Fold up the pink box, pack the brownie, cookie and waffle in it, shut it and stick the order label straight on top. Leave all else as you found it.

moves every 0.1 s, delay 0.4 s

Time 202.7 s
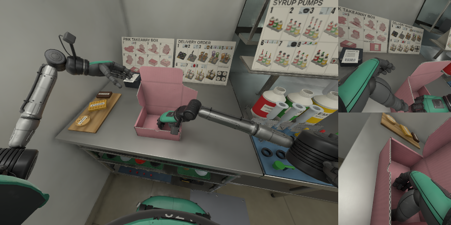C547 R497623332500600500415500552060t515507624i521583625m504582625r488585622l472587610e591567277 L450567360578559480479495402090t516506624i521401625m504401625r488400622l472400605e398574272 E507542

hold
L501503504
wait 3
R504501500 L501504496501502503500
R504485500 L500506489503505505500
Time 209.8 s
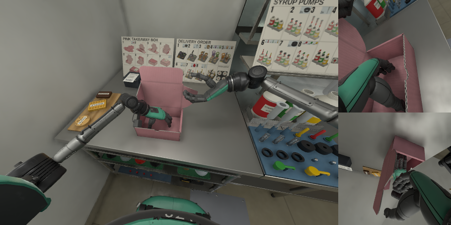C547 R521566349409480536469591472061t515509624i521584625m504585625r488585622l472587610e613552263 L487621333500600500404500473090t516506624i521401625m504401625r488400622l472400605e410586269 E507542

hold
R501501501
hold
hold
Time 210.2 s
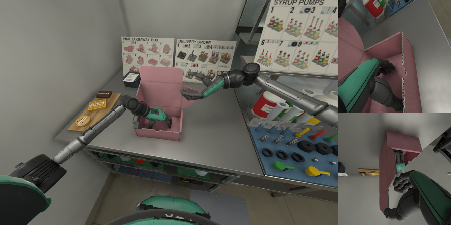C547 R519567352411483541464582455061t515509624i521584625m504585625r488585622l472587610e609552268 L487623333500600500404500473090t516506624i521401625m504401625r488400622l472400605e410586268 E507542

L501501500
L501500499
L501500499
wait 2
L501501501
L501503501
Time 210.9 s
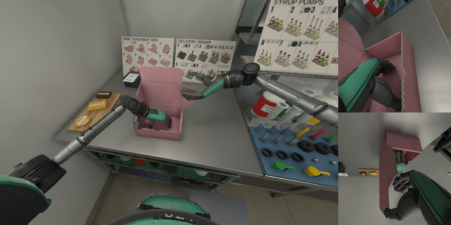C547 R519567352411483541464582456061t515509624i521584625m504585625r488585622l472587610e609553268 L487623333500600500404500473090t516506624i521401625m504401625r488400622l472400605e409586268 E507542

L501506501
L501508501
L501510501
L501512500t499499500
L500513500
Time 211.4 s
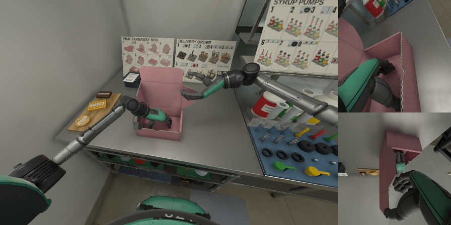C547 R519567353411483541464582456061t515509624i521584625m504585625r488585622l472587610e609553268 L487623333500600500404500473090t516506624i521401625m504401625r488400622l472400605e409586268 E507542

L500514500t499497500
Lm500497502
hold
Lt500495501
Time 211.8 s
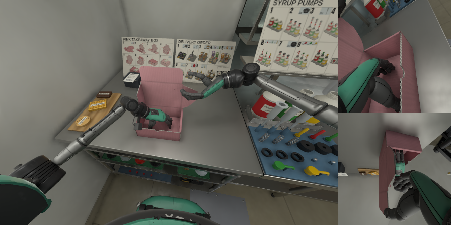C547 R519567353411483541464582456061t515509624i521584625m504585625r488585622l472587610e609553269 L487624334501600501404501472091t515508624i521401625m504402624r488400622l472400605e409587268 E507542

Lm500496502
Lt499494501
Lt499494502
R493501505 L500515500m499496502
R483500508500500500500 Lt499493502m499495502
R478500509502501499500
R480500509504501499500
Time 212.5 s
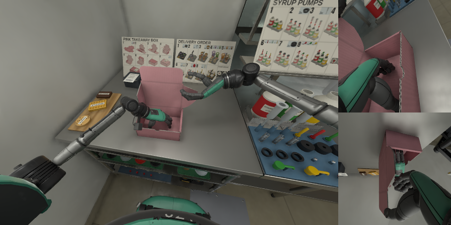C547 R519566353411483541464582456061t515509624i521584625m504585625r488585622l472587610e609553269 L487624334501600501404502472091t515508623i521401625m504402625r488400622l472400605e409587268 E507542

R487501507507501498500 Lt499493501m499494502
R494503505511502496500
R499504504514502495500e504494498
R502505503515502495500 Lt499493501m499494501
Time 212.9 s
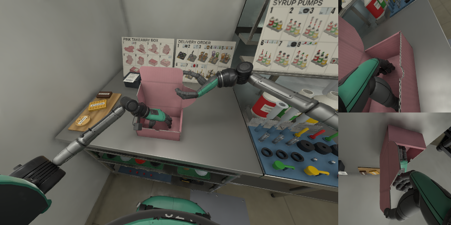C547 R513566354411483541464583457061t515509624i521584625m504585625r488585622l472587610e606553272 L487624334502600502404502472090t515507624i521401625m504402625r488400622l472400605e409587268 E507542

R502505503516502494500 L501515501t499492501
R503506503516503494500t499501500i501500501
R503507503516504493500 Lm499494500
R503509503516505493500
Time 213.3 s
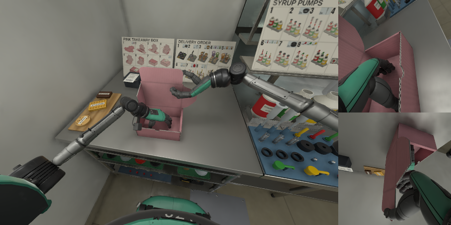C547 R508566355410481540468591472061t515509624i521584625m504585625r488585622l472587610e606552273 L487623334502600502404502472090t515507624i521401625m504402626r488400622l472400605e409587268 E507542

R504510503516506493500t496503500
R504512503516507492500t494504500i503503500
R505515502515508492500t494505500 Lt500492502m500494501
R505518501515508492500t493506500i504505500
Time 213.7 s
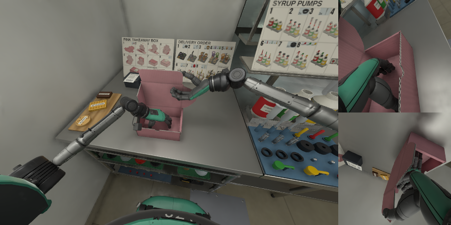C547 R508567355410480539476597496062t518507624i519583626m504585625r488585622l472587610e609552270 L487624334502600502404502472090t515506624i521401625m504401626r488400622l472400605e409587268 E507542

R503521499512507493500t493507500i504506500
R502523498509506495500t494507500i504507500e499521494
R502526501503505498500t494507500i503508500e495537491 L501515501
R503528504495504502500t496507500e493534493
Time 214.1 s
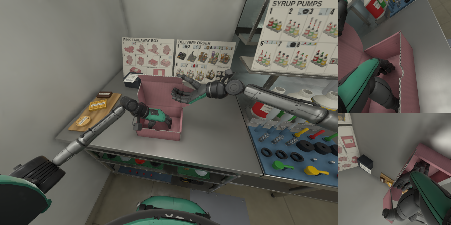C547 R509570354412479542487597520062t518506624i519581626m504585625r488585622l472587610e612549267 L487624334501600501404502472090t515506624i521401625m504401625r488400622l472400605e409587269 E507542

R501525505489502506500i501507499e492523497 Lt500492501
R500524505485501508500t498507500e493514501
R500521505483500509500t499508500
R500519505483500510500t500509500i499498500
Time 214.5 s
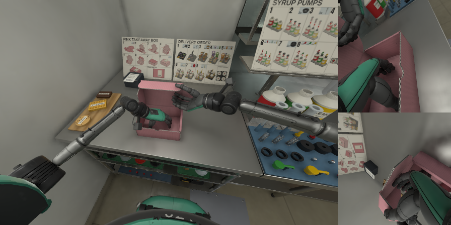C547 R509577351414479546496594534061t514508624i522582626m504585625r488585622l472587610e613554264 L487623334501600502404502472090t515506625i521401625m504401625r488400622l472400605e409587269 E507542

R499516506483500510500t501510500i498496501
R500514507483500510500t503510500i498496501
R500511507483500510500t504509500
R500510506483500510500t505509500
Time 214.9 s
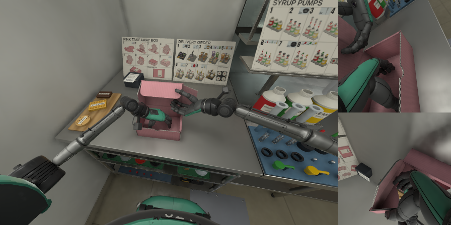C547 R509585351417479551485598516066t511507624i523589625m504585625r488585622l472587610e611560264 L487623334501600501404502472090t515506624i521401625m504400625r488400622l472400605e409587269 E507542

R501508505488500507500t505507500i500499500
R502506505494500503500t506506500 Lm499494500
hold
Rt506504500
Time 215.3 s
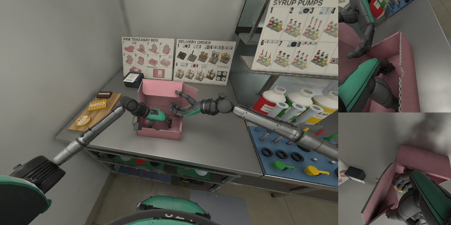C547 R508588352420479556471596494060t511510624i521585626m504585625r488585622l472587610e608564264 L487623334501600501404502472090t515506624i521401625m504400625r488400622l472400605e409587269 E507542

R505503502502500498500
R509502498508500495500t505503500 Lm499495501
R512500495511500493500t504502500
R513499495512500492500t503500500
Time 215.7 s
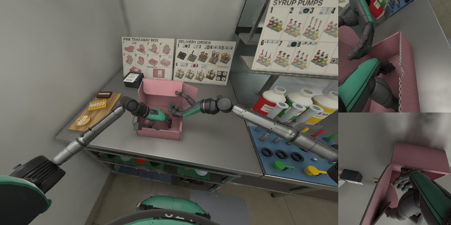C547 R507589353421480558465593485058t513512624i521584626m504585625r488585622l472587610e607566264 L487623334501600501404501472090t515506624i521401625m504400625r488400622l472400605e409587269 E507542

R519497494512500492500
R528497491510500493500t502499500e519485482
R536499488505500497500t501499500e520486476
R539500487500500501500t498498500 Lt499492501
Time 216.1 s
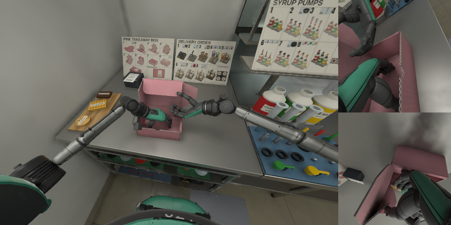C547 R509589350420479556472596495057t516513624i521584626m504585625r488585622l472587610e610564262 L487623334501600501404501472090t515506624i521401625m504400625r488400622l472400605e410587269 E507542

R529502492t497497500
R514502499
R504503503499499501500 Lt499492502
hold
